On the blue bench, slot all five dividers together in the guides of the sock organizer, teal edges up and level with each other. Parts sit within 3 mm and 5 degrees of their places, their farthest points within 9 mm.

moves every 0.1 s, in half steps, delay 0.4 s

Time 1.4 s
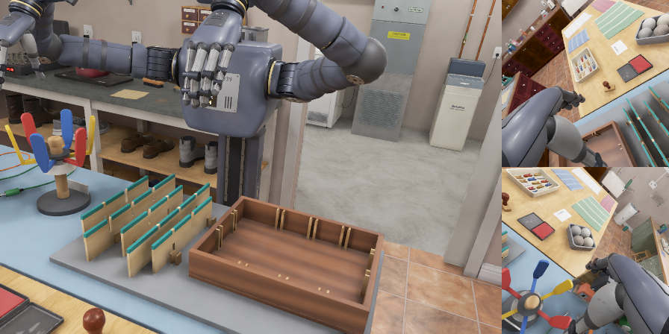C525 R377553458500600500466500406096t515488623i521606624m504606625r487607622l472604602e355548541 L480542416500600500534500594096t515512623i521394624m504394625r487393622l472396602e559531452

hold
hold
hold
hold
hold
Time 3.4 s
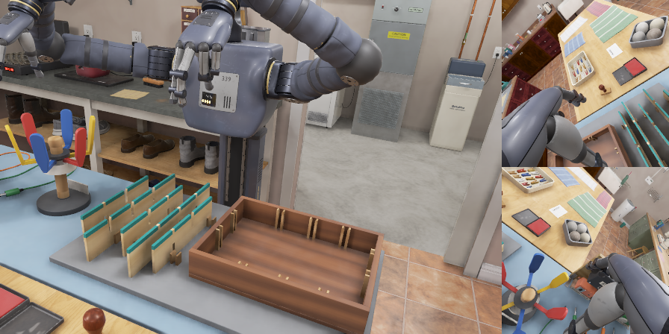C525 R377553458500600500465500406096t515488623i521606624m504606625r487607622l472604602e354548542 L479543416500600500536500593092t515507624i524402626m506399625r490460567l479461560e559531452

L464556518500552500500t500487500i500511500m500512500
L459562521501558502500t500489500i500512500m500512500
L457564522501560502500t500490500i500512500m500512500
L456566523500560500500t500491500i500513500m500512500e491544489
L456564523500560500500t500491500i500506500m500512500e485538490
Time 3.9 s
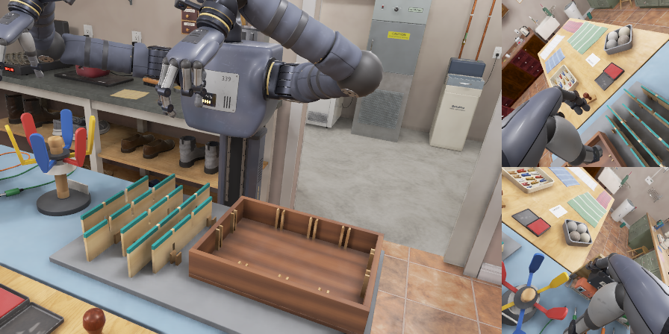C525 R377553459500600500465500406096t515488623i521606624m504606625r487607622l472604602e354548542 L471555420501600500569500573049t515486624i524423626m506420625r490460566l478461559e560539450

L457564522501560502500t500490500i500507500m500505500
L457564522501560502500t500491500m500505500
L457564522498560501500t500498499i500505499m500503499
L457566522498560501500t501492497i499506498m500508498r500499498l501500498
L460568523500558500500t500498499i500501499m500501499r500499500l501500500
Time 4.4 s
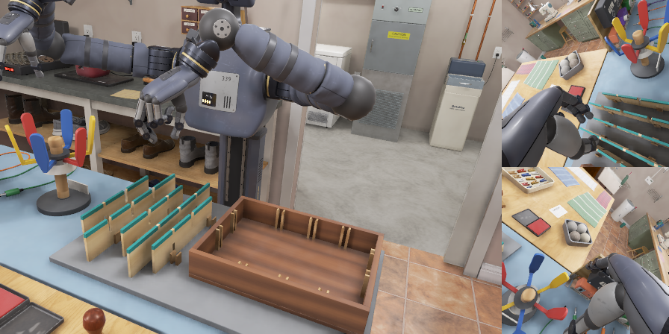C525 R377553459500600500465500406096t515488623i521606624m504606625r487607622l472604602e354548542 L459572426500600500597500525020t515472625i524437626m506436625r490460566l478461559e556551446

L462566522500554500500t500491498i499503499m500503499r500500499l500500499
L468560516500544500500t501487496i499505498m500504498r500500497l500500498
L477552513500534500500t501483494i499508497m500507497r500500497
L488538507500520500500t499507503i501495502m500497502r500500502l500500502
L495526503500510500500r500500502l500500502
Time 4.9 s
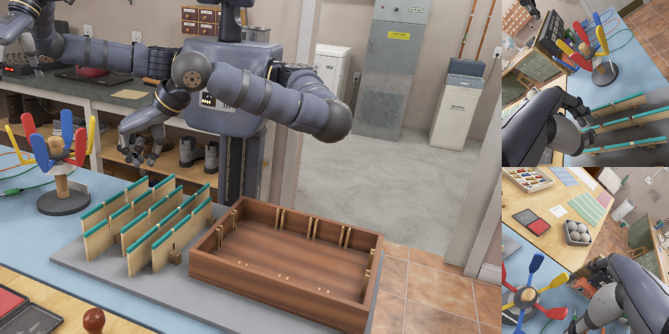C525 R377553458500600500465500406096t515488623i521606624m504606625r487607622l472604602e355548542 L448590432500600500596500474006t516463622i523443624m506441624r490460565l479461559e544563444

Lr500500502
L500504500r500500501l500500501
hold
hold
L501508502
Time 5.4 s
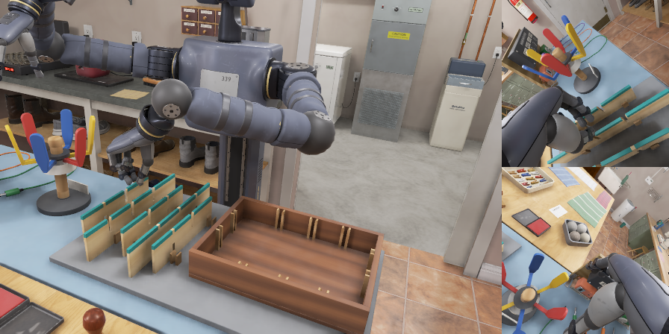C525 R377553458500600500465500406096t515488623i521606624m504606625r487607622l472604602e355548542 L446597433500600500592500461011t515466624i524439626m506440625r490460565l479461559e539569444

L501516502
L501528502e505510502
L500534500e505510502
L500538500
L500534500
L501528502
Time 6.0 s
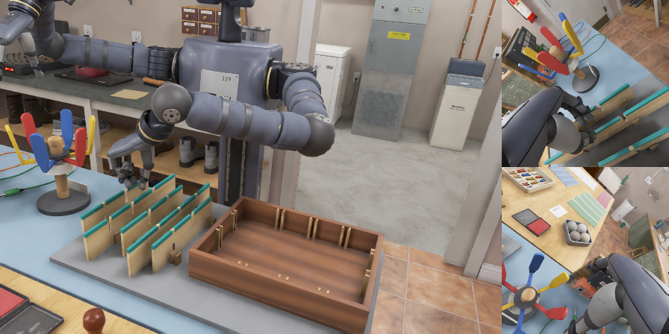C525 R377553458500600500465500406096t515488623i521606624m504606625r487607622l472604602e354548542 L446601433500600500592500461013t515467625i524439626m506439625r490460566l478461560e539570445

L501522502t500495500i500505500m500504500
L500514500t500494500i500506500m500505500
L500506500t500494500i500507500m500505500
Lt500494500i500507500m500506500
Lt500499500i500502500m500506500
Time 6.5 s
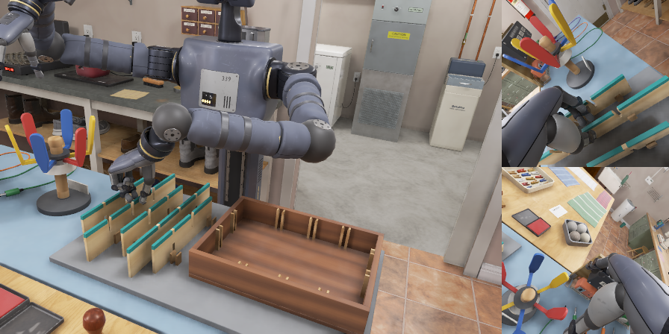C525 R377553458500600500465500406096t515488623i521606624m504606625r487607622l472604602e354548542 L446609433500600500592500461009t515465625i524441626m506441626r490460566l478461560e540574445

L500502500t501494498i499504498m500502499
Lt502485494i498508496m500505496r500500498l501500498
L500500500t503476490i498509496m499507495r500500497
L500492500t503474489i497509495m499508495l501500497
L500476500r500500497
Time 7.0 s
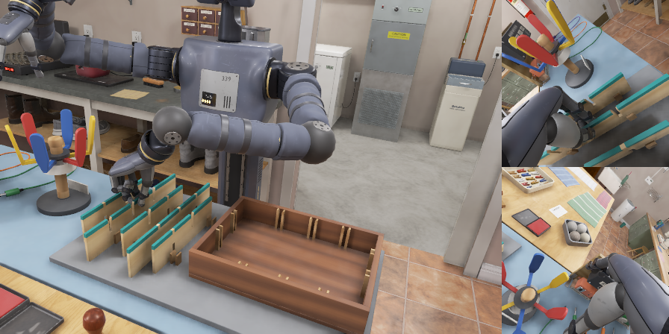C525 R377553459500600500465500406096t515488623i521606624m504606625r487607622l472604602e354548542 L446610433500600500592500461002t515464625i524448626m506446626r490460566l478461560e540574445

L500450500t503476490i497510495r500500497l501500497
L501428502t503477491i498512495r500500497
L503414501e497452495
L511410499500496500500t503478491r500500497l500500498
L535424492500482500500
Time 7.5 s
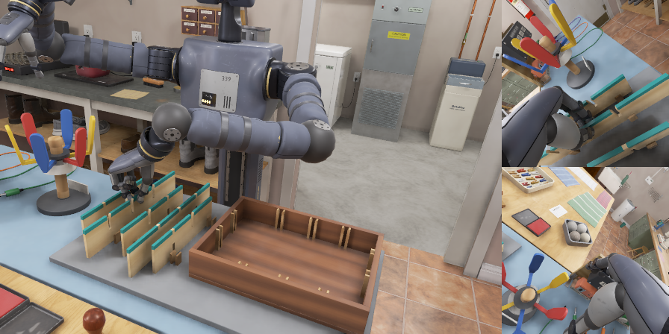C525 R377553458500600500465500406096t515488623i521606624m504606625r487607622l472604602e354548542 L446605433500600500592500461000t514461624i523446626m506445625r490460562l479461556e540572445

L561448486501468502500
L585472479499456503500m500510495r499499498l500499498
L596488478498452501500
L598498479500450500500e611494529
L597500480500450500500
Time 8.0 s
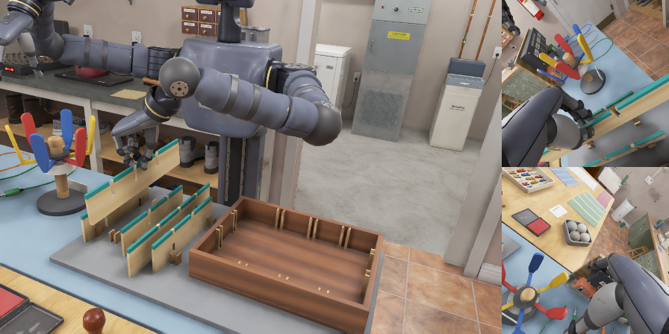C525 R377553459500600500465500406096t515488623i521606624m504606625r487607622l472604602e355548542 L454584431499600500597501477000t515460624i525446626m506445625r491460558l479461553e546562444

L597500480498450501500i496512495r500498499l500499499
L597500480498450501500
L598500479500448500500
L597500477500448500500
L596498478499450498500
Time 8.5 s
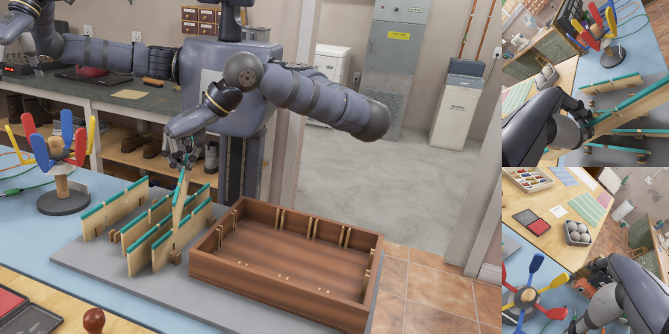C525 R377553458500600500465500406096t515488623i521606624m504606625r487607622l472604602e354548542 L478584426499600498598502518000t515460624i524446626m507445625r490459557l479459551e574561452

L596498478499450498500
L598498479497450499500
L598500479497450499500
L594504479499450498500
L589508479500452500500
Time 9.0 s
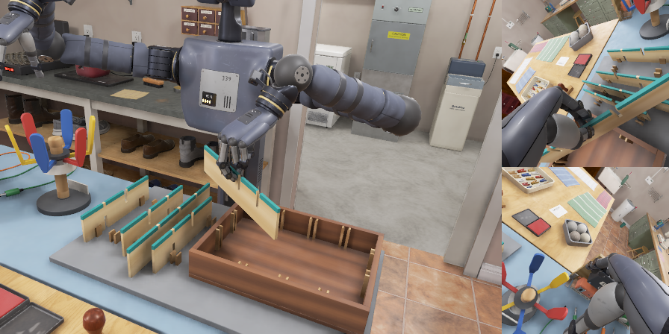C525 R377553458500600500465500406096t515488623i521606624m504606625r487607622l472604602e354548542 L504584420500600497579502561000t515460624i523446626m507445625r490458556l478459551e594561465

L573520484500460500500
L553532488499472498500
L528534493499486498500
L512528498499494498500
L503516501
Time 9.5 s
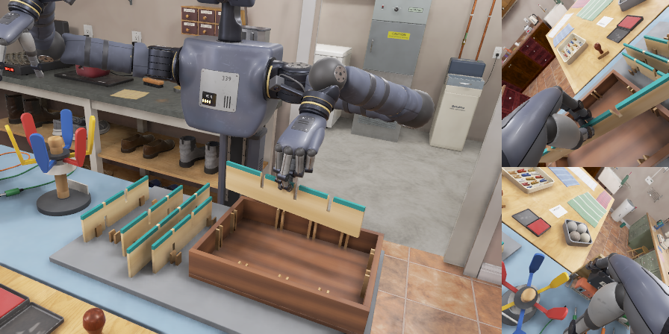C525 R377553458500600500465500406096t515488623i521606624m504606625r487607622l472604602e354548542 L528586414501600496546503589000t515460624i523446626m507445625r490458556l478459551e605560478

L500504500
hold
hold
hold
L498502501499496498500
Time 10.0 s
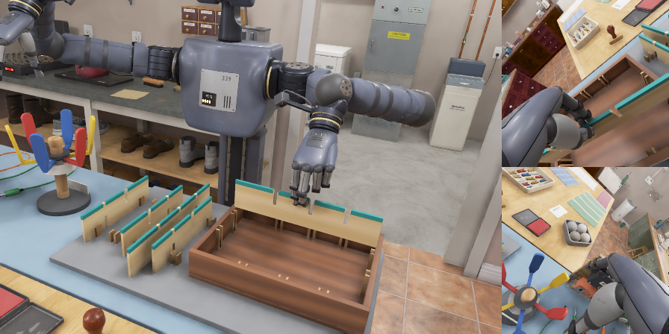C525 R377553458500600500465500406096t515488623i521606624m504606625r487607622l472604602e354548542 L532592413502600496539503592000t515460624i523446626m507445625r490458556l478459551e607561481

L497506502496492498500
L497508502
L499506503
L501508502
L500512500
L498510501
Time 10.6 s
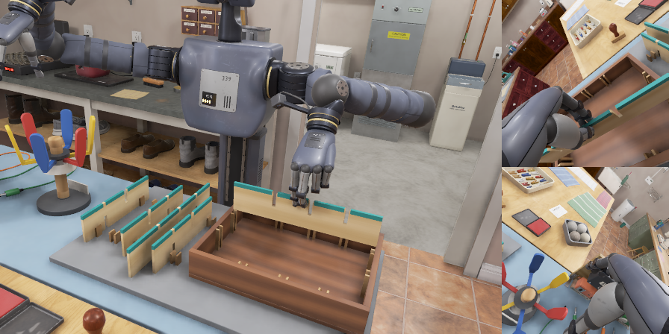C525 R377553458500600500465500406096t515488623i521606624m504606625r487607622l472604602e354548542 L532593414503600494536504593000t515460624i523446626m507445625r490458556l478459551e607561481

L497508502
L497506502
L497506502
L498506501
L500508500501500502500
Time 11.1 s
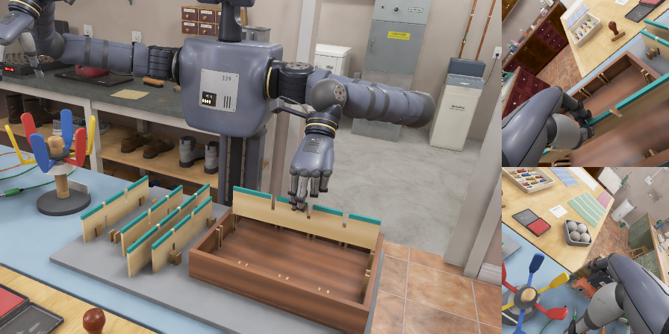C525 R377553458500600500465500406096t515488623i521606624m504606625r487607622l472604602e354548542 L531595414503600494536504593000t515460624i523446626m507445625r490458556l478459551e607562481

L500508500502500503500
L502506499502500503500
hold
L501502502501500502500
hold
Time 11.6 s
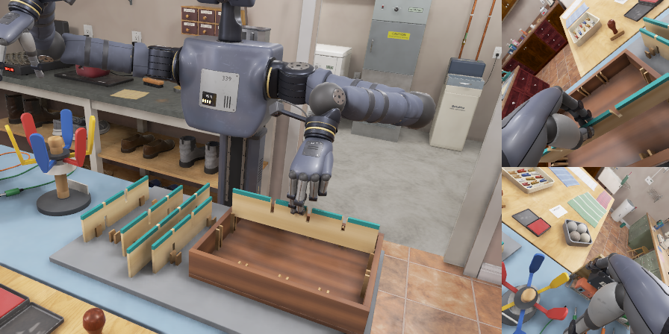C525 R377553458500600500465500406096t515488623i521606624m504606625r487607622l472604602e354548542 L531597414502600495536504593000t514460624i523446626m507445625r490458556l478459551e607562481

hold
L500504500
L500512500
L500524500
L500532500501500502500
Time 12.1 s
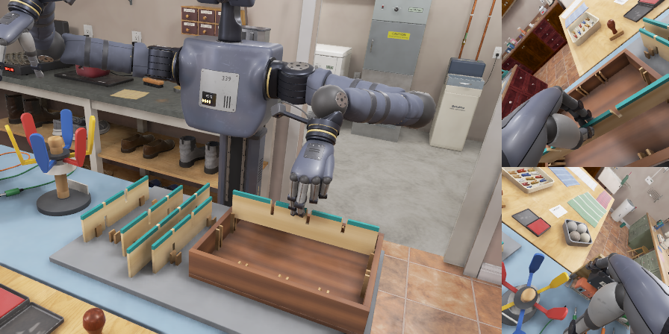C525 R377553458500600500465500406096t515488623i521606624m504606625r487607622l472604602e354548542 L532598414501600495536504593000t514460624i523446626m507445625r490458556l478459551e608562482

L500534500
L501532502
L500524500
L500516500t503484494i498509496m499507497r500499500
L500506500t501494498i500503499m500503499r500499500
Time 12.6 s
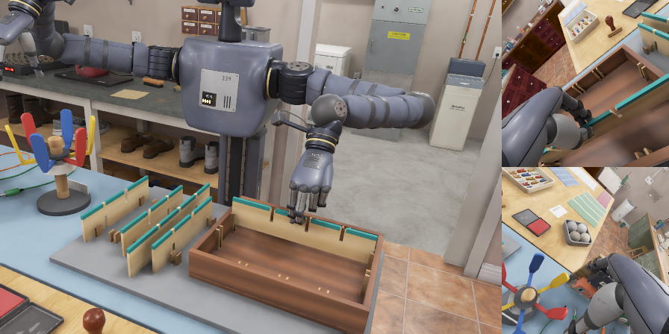C525 R377553458500600500465500406096t515488623i521606624m504606625r487607622l472604602e354548542 L532605414500600496536504593000t514460624i523446626m507445625r490458556l478459551e608563483

Lt500501500i500499500m500499500r500501500
Lt500502500i500498500m500498500r500501500
Lt500503500i500497500m500497500
Lt500504500i500496500m500496500
Lt500505500i500495500m500495500r500500503l500500503
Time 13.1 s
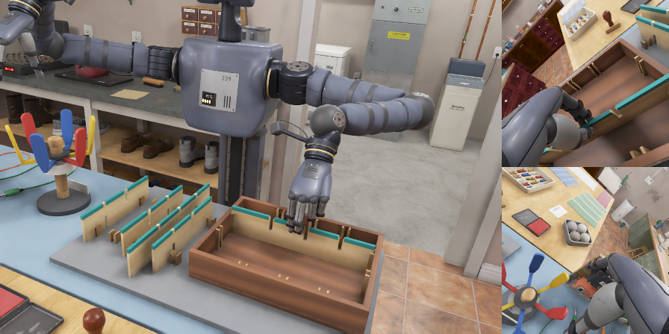C525 R377553459500600500465500406096t515488623i521606624m504606625r487607622l472604602e354548542 L532608414500600496536504593002t514462624i524445626m507444625r490457556l478459551e608563483

Lt501503500m500498500r500501503l500501503
L500500500i500498499r500501507l501502506
Ll500501503
hold
Lr500500502l500500502
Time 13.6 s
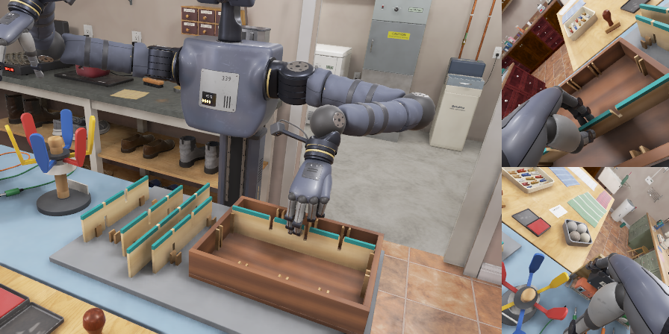C525 R377553459500600500465500406096t515488623i521606624m504606625r487607622l472604602e354548542 L532608414500600496536504593013t515467624i524439626m507439625r490459559l478459553e608563483

Lr500500502
hold
Lr500500502l500500502
L500498500
L500488500
L500476500
L493456499500494500500
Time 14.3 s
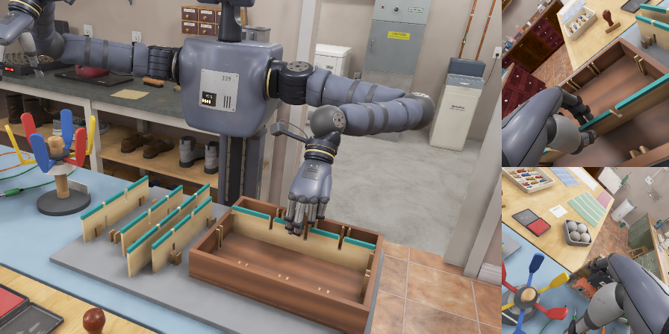C525 R377553458500600500465500406096t515488623i521606624m504606625r487607622l472604602e354548542 L532608414500600496536504593013t515467624i524439625m507439625r490459566l478460559e608563483

L481444499500486500500l501501500e484490472
L455450493502470499500e459492440
L431466488503454501500
L417484487503444501500
L412494488500440500500
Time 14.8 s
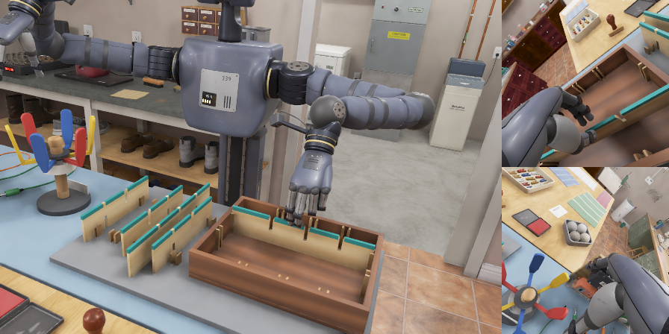C525 R377553459500600500465500406096t515488623i521606624m504606625r487607622l472604602e354548542 L530600414500600496531504595013t515467624i524439625m507439625r490459566l478461560e607562480

L412498488500438500500
L412500488502438499500e372492421
L412502488503440501500e371474435
Re499498503 L412500488501440502500e371456451
L413500489500440500500e373446466
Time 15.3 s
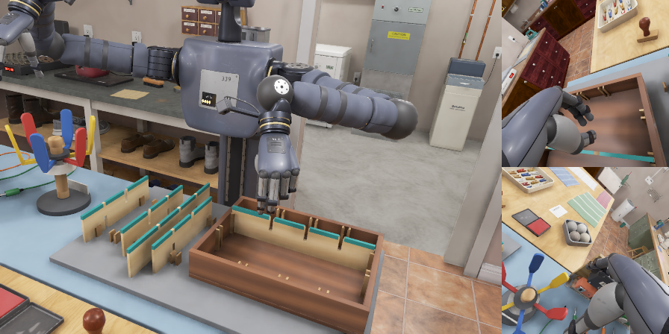C525 R377553458500600500465500406096t515488623i521606624m504606625r487607622l472604602e355548542 L507595410501600498477502597013t515467624i524439625m507439625r490459566l479461559e582563457

L413500489500440500500e366444479
L415500488501440502500e367448493
L420502488501442502500e371458504
L432510490499452503500e389472510
L448520493498462501500e411490514
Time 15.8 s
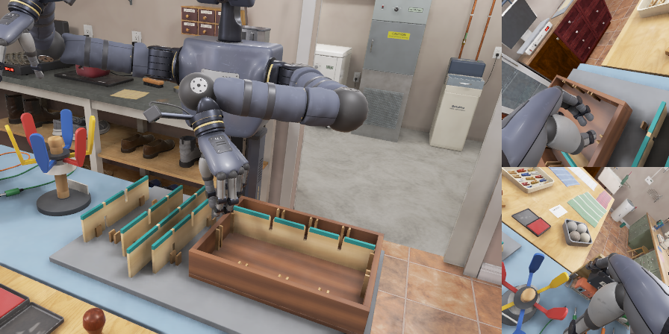C525 R377553458500600500465500406096t515488623i521606624m504606625r487607622l472604602e354548542 L484596407501600500429501570013t515467624i524439625m507439625r490459566l479461559e547552445

L469524494498478501500e446498510
L486522496501490502500e475502505
L499512498
L500504500500500500500
L500500500
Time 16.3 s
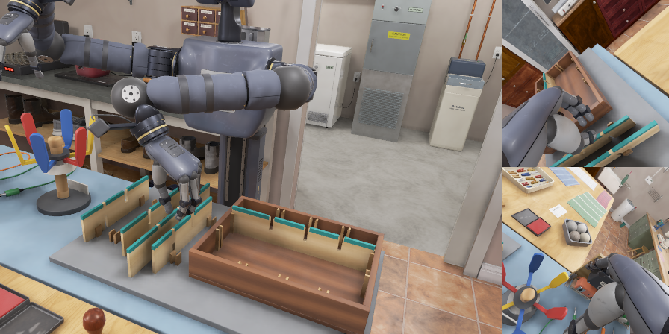C525 R377553459500600500465500406096t515488623i521606624m504606625r487607622l472604602e355548542 L470599405500600500409500542013t515467624i524439625m507439625r490459566l479461559e521546447

hold
L500502500
L500510500
L503518501e500498500
L501528502e497494502
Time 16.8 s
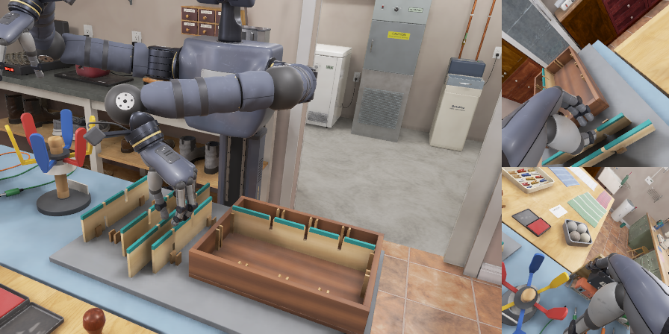C525 R377553459500600500465500406096t515488623i521606624m504606625r487607622l472604602e354548542 L470601405500600500409500541013t515467624i524439625m507439625r490459566l479461559e520546447

L500532500
L500530500
L500524500t500496500i500503500m500504500
L502516499t500495500i500504500m500505500
L501508502t500495500i500504500m500505500
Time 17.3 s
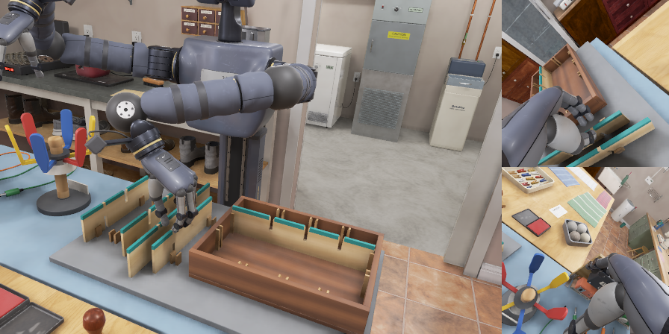C525 R377553459500600500465500406096t515488623i521606624m504606625r487607622l472604602e354548542 L470606405500600500409500541013t515467624i524439625m507439625r490459566l479461559e519546447

L501502502t500495500i500504500m500505500
L500500500t500495500i500504500m500503500
Lt500500499i500504500m500500499
Lt500498499i500502500m500502499
Lt501489496i499503498m499506497r500500499l500499499
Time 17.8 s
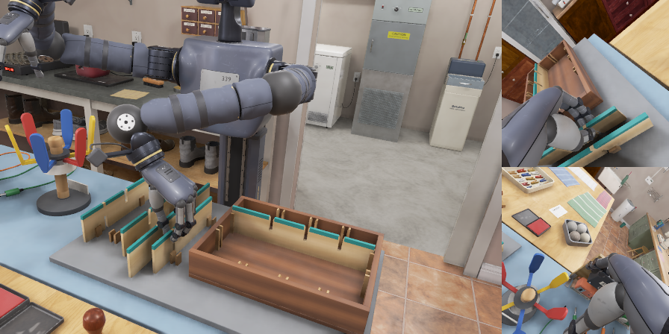C525 R377553458500600500465500406096t515488623i521606624m504606625r487607622l472604602e354548542 L470610405500600500409500541004t515463625i524443625m507444626r490459566l479461559e519549447

Lt502480493i498506497m499509496r500500497l500500498
L500498500t503475490i498509496m499511495l501500497
L500488500t502477491r500500497l501500497
L500474500i498510496r500500497
L501450502m498512494l500500498
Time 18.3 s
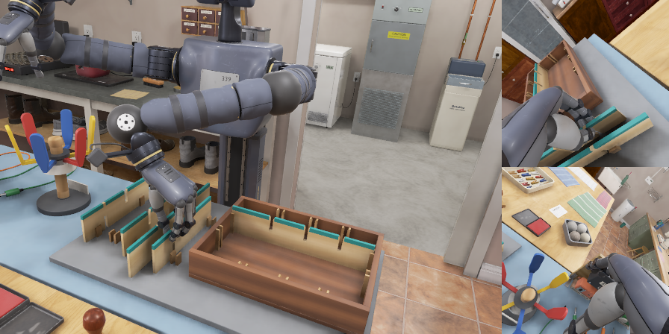C525 R377553458500600500465500406096t515488623i521606624m504606625r487607622l472604602e354548542 L470610405500600500409500541001t515461624i523445625m506446625r490459565l479461558e519549447

L501428502r500500497l500500498e502456508
L503412501500502500500e502434515
L507408501500508500500r500500497l500499498e509434516
L525424500500528500500e544434512
L546450499500548500500e581438509
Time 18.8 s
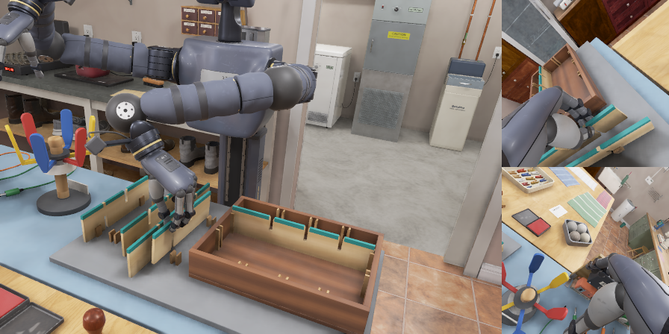C525 R377553458500600500465500406096t515488623i521606624m504606625r487607622l472604602e354548542 L470600405500600500409500541000t515460624i524445625m505446626r491460561l479461555e519543448

L562474499498562501500r499499498l500499498e611456506
L569490500498570501500e628476508
L569498500500572500500e635496511
L567500501500572500500r500499499l500499499e635516515
L567500501498572501500e636528524
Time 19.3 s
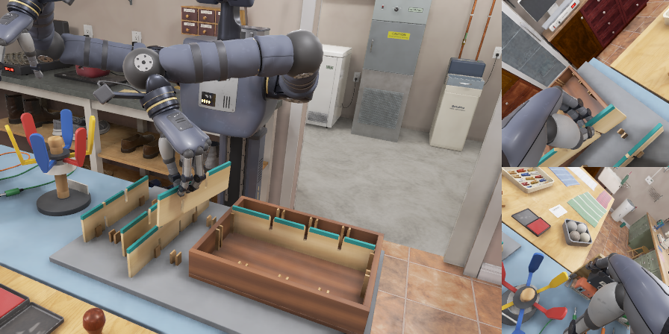C525 R377553459500600500465500406096t515488623i521606624m504606625r487607622l472604602e354548542 L478584405500600499426500567000t515460624i523445625m505446626r490459558l479460552e535527451

L569498500498574501500e633532535
L569498500498574501500i498511496r500498499e626538544
L569500500499574503500e615546549
L569500500501574502500e602546555
L569500500500574500500
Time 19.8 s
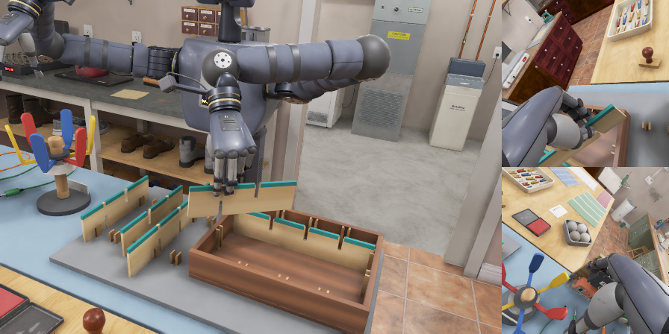C525 R377553458500600500465500406096t515488623i521606624m504606625r487607622l472604602e354548542 L496584405499600499484501599000t515460624i523445625m504446626r490458556l478458551e570531456

L568500498500574500500
L568500498501572502500
L569500500501574502500
L569500500500574500500
L568500498498574501500
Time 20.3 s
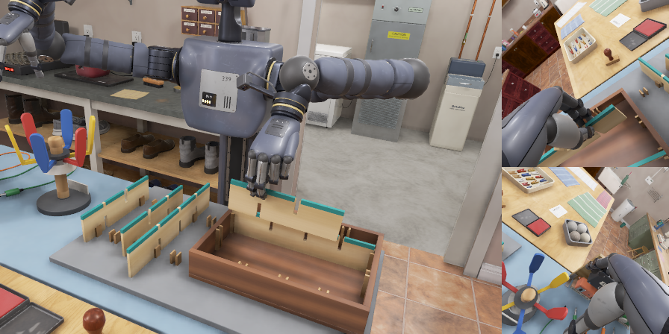C525 R377553459500600500465500406096t515488623i521606624m504606625r487607622l472604602e354548542 L516584405497600501555501583000t515460624i524445625m505446626r490457555l478458550e595543469

L568500498499576503500
L566500499501576502500e487500485
L564500500500576500500t501479491e476494474
L564500500500574500500e468490468
L562504499502570499500
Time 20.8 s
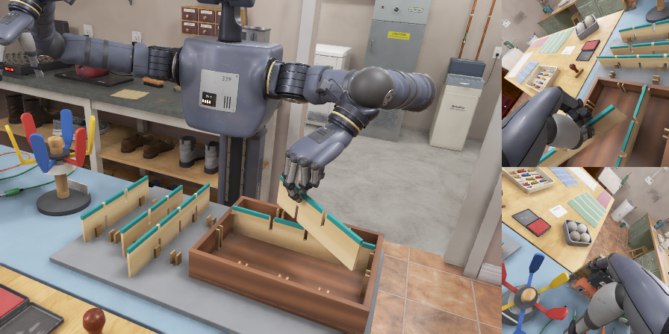C525 R377553459500600500465500406096t515488623i521606624m504606625r487607622l472604602e354548542 L535584404496600504595503530000t515460624i524445625m505446626r490457555l478458550e601550474

L553514500502560499500
L541524500502548499500
L526528501501530497500
L512524500499514498500
L503514501
